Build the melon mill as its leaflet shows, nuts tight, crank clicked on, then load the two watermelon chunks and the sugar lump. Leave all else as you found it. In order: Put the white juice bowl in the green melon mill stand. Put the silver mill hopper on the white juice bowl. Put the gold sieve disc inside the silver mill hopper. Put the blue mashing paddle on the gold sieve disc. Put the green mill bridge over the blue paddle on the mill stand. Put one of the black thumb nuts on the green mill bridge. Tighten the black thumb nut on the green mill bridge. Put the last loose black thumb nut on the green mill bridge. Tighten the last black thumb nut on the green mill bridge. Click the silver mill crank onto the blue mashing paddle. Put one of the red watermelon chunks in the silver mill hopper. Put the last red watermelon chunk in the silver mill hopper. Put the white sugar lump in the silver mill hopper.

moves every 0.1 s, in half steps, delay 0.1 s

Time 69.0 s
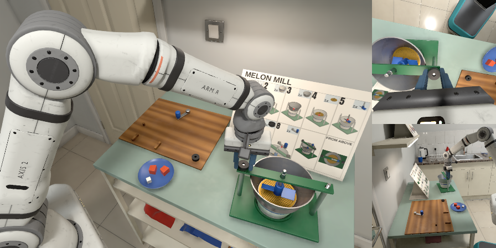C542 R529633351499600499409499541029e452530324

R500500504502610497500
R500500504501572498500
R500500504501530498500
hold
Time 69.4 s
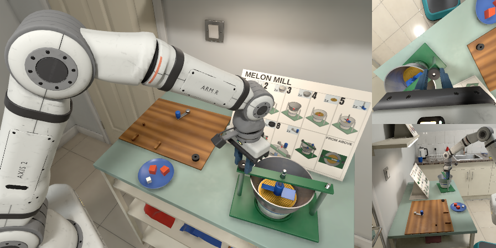C542 R529633351499600500450500587029e452530323

hold
R499500502500500500500
hold
hold
hold
R500500500
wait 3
R500500500500500500515
R499500502500494500509
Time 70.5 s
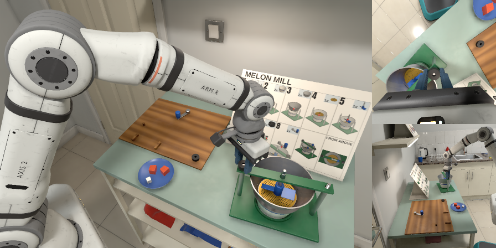C542 R529633351499600500451500587029e452530323

R500500504501482498500
R501500503501446498500
R500500500500408500500
R500500500498386499500
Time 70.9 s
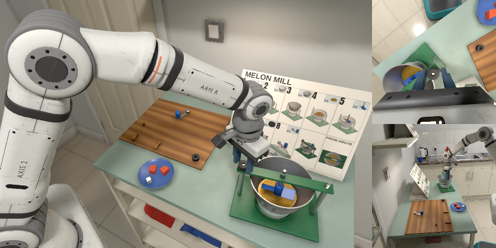C542 R529634351500600500430500572038e452529323

R500500500498382499500
R500500500500382500500
R500500500499384502500
R500500500500384500500
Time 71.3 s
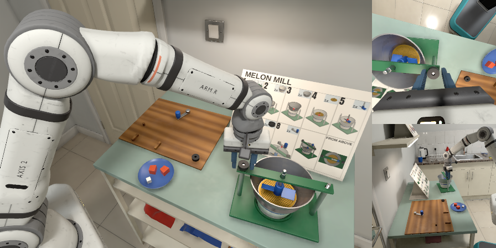C542 R529634351500600500400500496038e452530324

R500498500500382500500
R498498499500382500500
R500500500500384500500
R500500500500384500500
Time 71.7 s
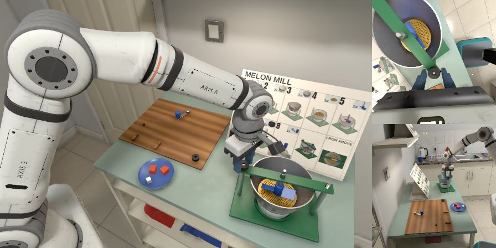C542 R529634351500600500436500423038e452529323

R500500500498382499500
R500500500498382499500
R500500500498382499500
R500500500499384502500
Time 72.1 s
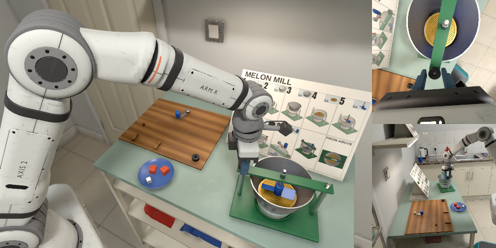C542 R529634351500600500515500401038e452529323

R498500499499384502500
R500500500500382500500
R500498500500382500500
R500498500498382499500
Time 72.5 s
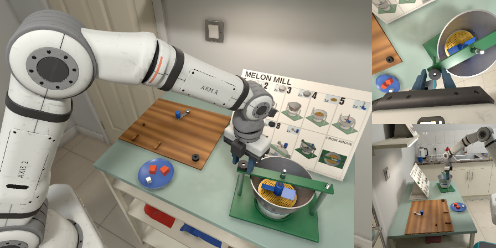C542 R529634351500600500583500445038e452530323

R500500500498384499500
R500500500500384500500
R500500500500382500500
R500500500500382500500
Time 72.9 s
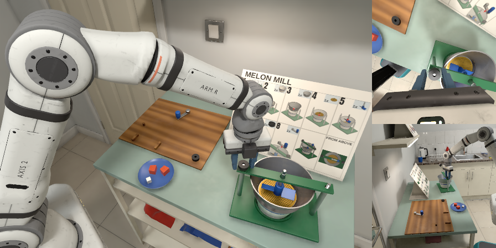C542 R529634351500600500597500525038e452530324

R498500499500382500500
R498498499500384500500
R501498498498384499500
R500500500498382499500
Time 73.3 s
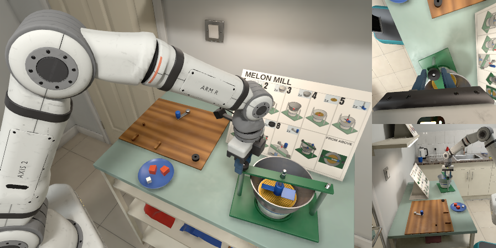C542 R529634351500600500546500589038e452529323

R500500500500390500462
R500500500500436500500
R500500500500490500500
R501500503500550500500
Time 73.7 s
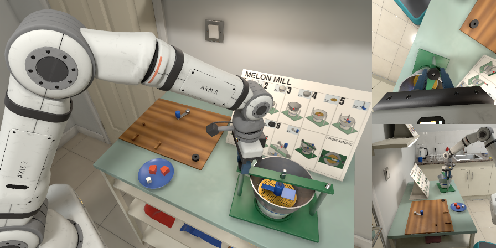C542 R529634351500600500488500599029e452529323

R501500503500594500500
R501500503501614498500
R501500503501618498500
R501500503502620501500
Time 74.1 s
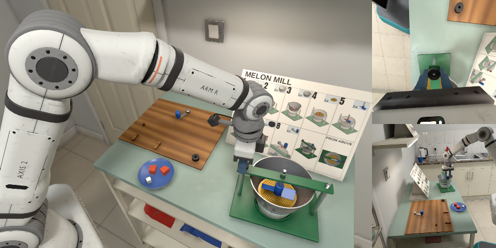C542 R529634351500600500550500587029e452530324

R499500502503620499500
R499500502501618498500
R499500502501618498500
R499500502501618498500
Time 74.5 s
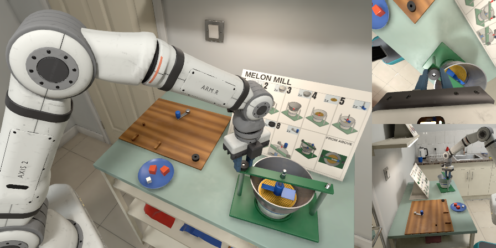C542 R529634351500600500598500521029e452530324

R499500502501618498500
R497500501501618498500
R497500501501618498500
R497500501500618500500
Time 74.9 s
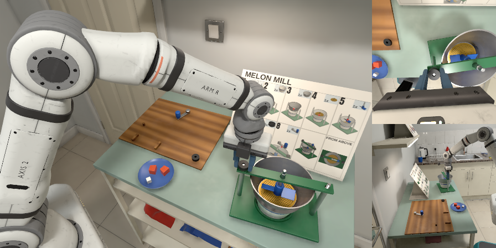C542 R529634351500600500581500441029e452530324

R496500502500618500500
R496500502500618500500
R496500502502618501500
R496500502503618499500
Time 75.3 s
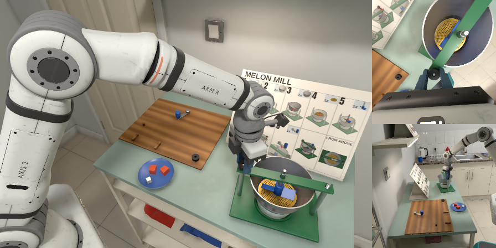C542 R529634351500600500510500401029e452530324

R496500502501616498500
R495500504503616499500
R495500504503618499500
R497500505503618499500
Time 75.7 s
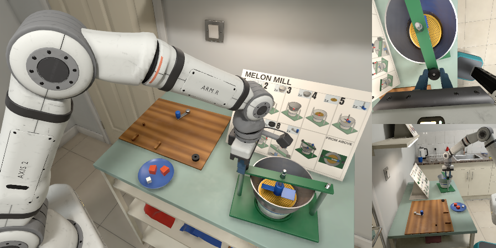C542 R529634351500600499433500426029e452530324

R497500505503618499500
R497500505503618499500
R497500505503618499500
R497500505503618499500
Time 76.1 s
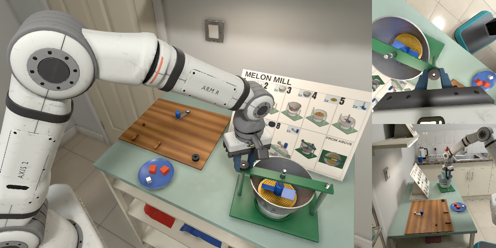C542 R529634351500600499400500500029e453530324

R499500506501618498500
R499500506501618498500
R500500504501610498500
R500500504501572498500
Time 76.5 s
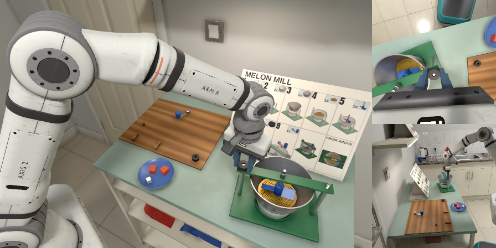C542 R529634351499600500433500574029e453530324

hold
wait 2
R500500500500500500500
hold
hold
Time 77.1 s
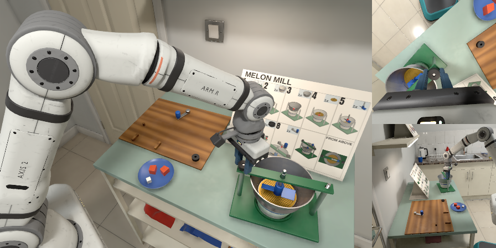C542 R529634351499600500451500587029e453530323

hold
R501500503500494500514
R500500504501482498509
R500500504501446498500
R499500502500408500500
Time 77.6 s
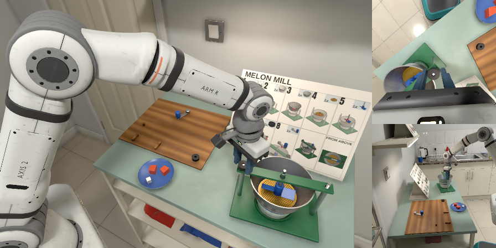C542 R529634351500600500437500577038e452530324

R500500500500388500500
R500500500500384500500
R500500500500382500500
R501498498498382499500
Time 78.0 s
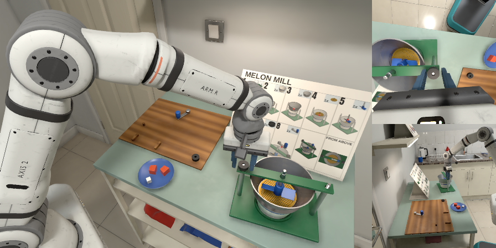C542 R529634351500600500400500506038e452530324

R501500498498382499500
R500500500500382500500
R498500499499384502500
R500498500500384500500
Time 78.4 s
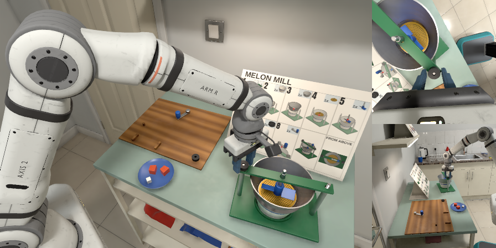C542 R529634351500600500429500430038e452530324

R500500500500382500500
R500500500500382500500
R500500500498384499500
R500498500498384499500
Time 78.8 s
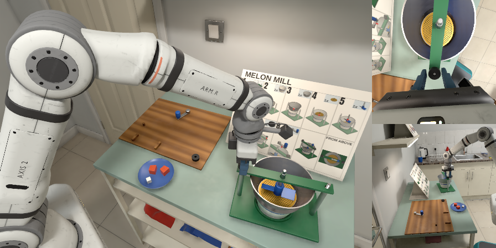C542 R529634351500600500504500400038e452530323

R498498499500382500500
R498500499499382502500
R500500500498384499500
R500500500498384499500
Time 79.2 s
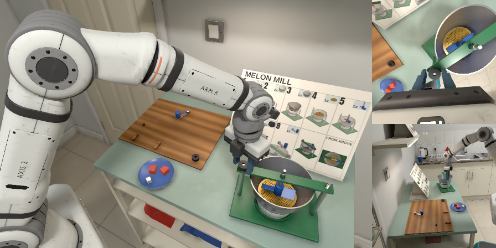C542 R529634351500600500577500436038e452530324

R500500500500382500500
R500500500499382502500
R500500500500384500500
R500500500500384500500
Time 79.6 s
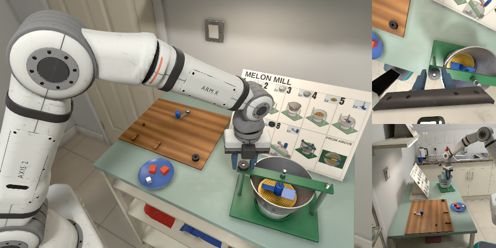C542 R529634351500600500599500515038e452530324

R500498500498382499500
R500500500498382499500
R500500500500382500500
R498500499500384500500
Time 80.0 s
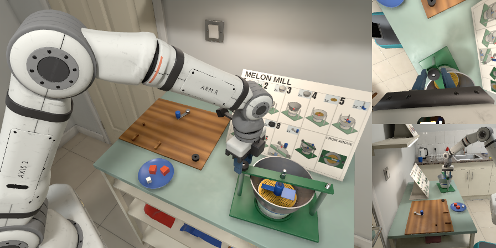C542 R529634351500600500555500584038e452530324

R500498500500384500500
R500498500500392500462
R500500500500434500500
R500500500500490500500
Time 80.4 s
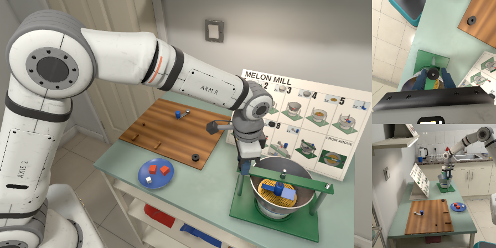C542 R529634351500600500489500599036e452530324

R500500500500550500500
R500500504501592498500
R501500503501614498500
R499500502502620501500
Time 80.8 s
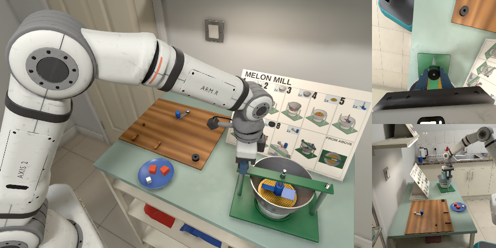C542 R529634351500600500540500592028e452530324

R499500502502620501500
R499500502503620499500
R499500502501618498500
R499500502501618498500
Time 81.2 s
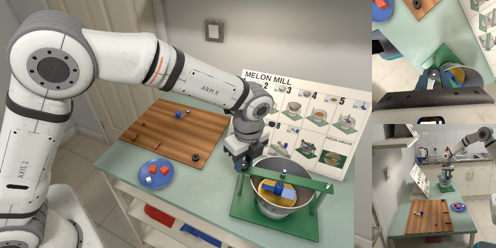C542 R529634351500600500595500530028e452530324

R499500502501618498500
R499500502501618498500
R499500502501616498500
R499500502501616498500
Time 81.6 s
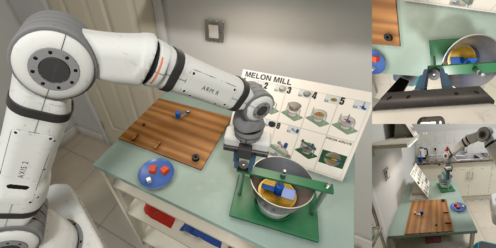C542 R529634351500600500586500450028e453530324

R496500502501618498500
R496500502501618498500
R496500502502618501500
R496500502502618501500
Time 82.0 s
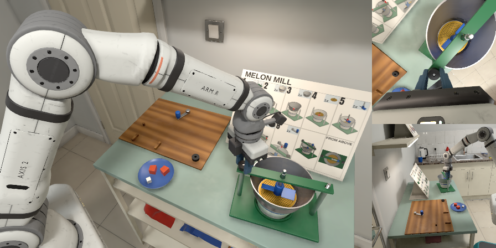C542 R529634351500600500520500402028e452530324

R496500502502618501500
R496500502503616499500
R498500503503616499500
R498500503503618499500
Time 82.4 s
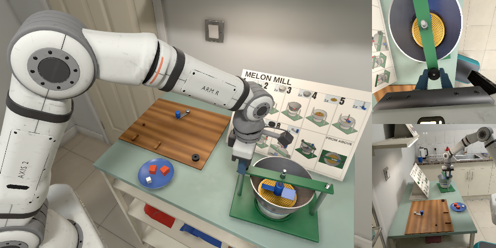C542 R529634351500600499441499419028e453530324

R498500503503618499500
R497500505503618499500
R497500505503618499500
R498500503503618499500
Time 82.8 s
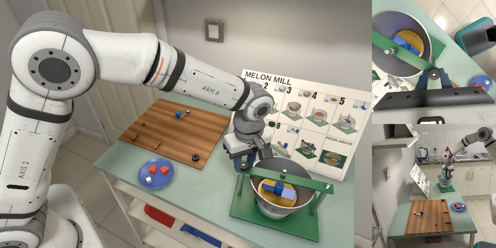C542 R529634351499600499400499490028e453530324

R498500503501616498500
R498500503501616498500
R500500504501618498500
R500500504501610498500
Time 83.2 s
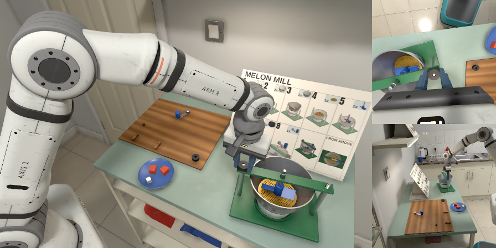C542 R529634351499600500426500567028e453530324

R500500504501572498500
hold
hold
hold
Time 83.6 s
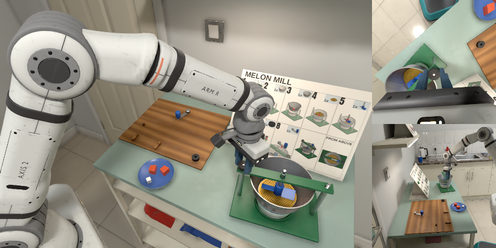C542 R529634351499600500451500587028e453530324

R500500500500500500500
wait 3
R499500502500494500514
R500500504501482498510
R500500504501444498500
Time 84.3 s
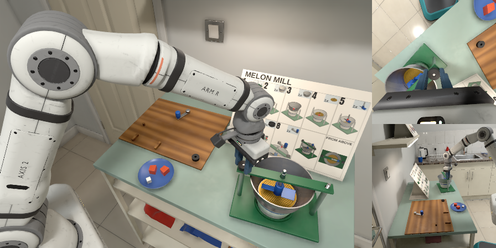C542 R529634351499600500448500586035e453530324

R500498500498404499500
R499498497498384499500
R500500500500380500500
R500500500500378500500
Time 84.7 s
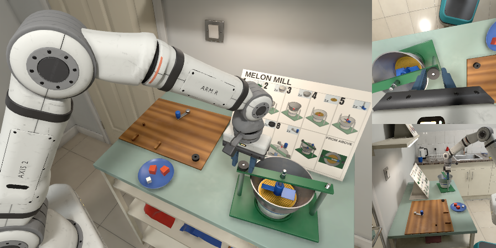C542 R529634351500600500406500535038e452530324

R500500500499378502500
R500500500500378500500
R500500500500378500500
R500500500500380500500
